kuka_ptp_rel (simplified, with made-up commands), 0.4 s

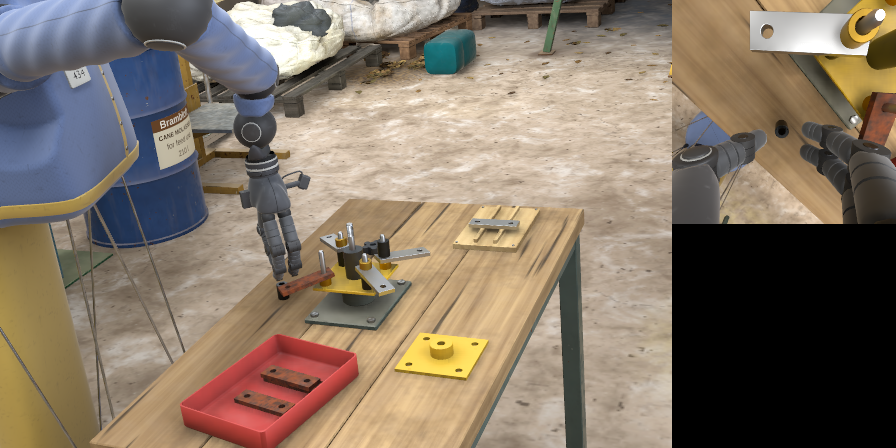R joints 107 36 -124 134 -66 -9 -117, 530 -180 74, 3 -4 -100, 49 -87 5, 42, tips 0 -33 176, 15 31 178, -15 31 178. Torso joints 730. Base. Camera 976 -1810 816, -18 91 -37, 98 15 -12

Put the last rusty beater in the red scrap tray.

PTP_REL {A1 7.12, A2 9.04, A3 1.42, A4 -0.10, A5 -1.27, A6 5.96, A7 -8.27}
GRIP(42.0)
